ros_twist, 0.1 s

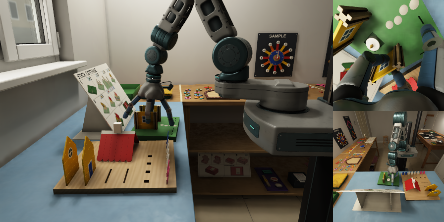R 526 -153 66, 15 0 -99, 2 100 0, 0, tips 0 -9 156, 98 0 155, 0 8 156, -98 0 156. Base. Camera 376 774 382, 8 -95 -29, -100 -8 -1

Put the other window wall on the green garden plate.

twist: {linear: {x: 0.000, y: 0.000, z: 0.000}, angular: {x: 0.00, y: 0.00, z: 0.00}}
gripper: {position: 0.002}
thumb: {thumb_x: 0.000, thumb_y: -0.024, thumb_z: 0.002}
index: {index_x: 0.000, index_y: 0.000, index_z: 0.000}
middle: {middle_x: 0.000, middle_y: 0.022, middle_z: 0.000}
ring: {ring_x: 0.000, ring_y: 0.000, ring_z: 0.000}
cmd_vel: {linear: {x: 0.000, y: 0.000}, angular: {z: 0.00}}
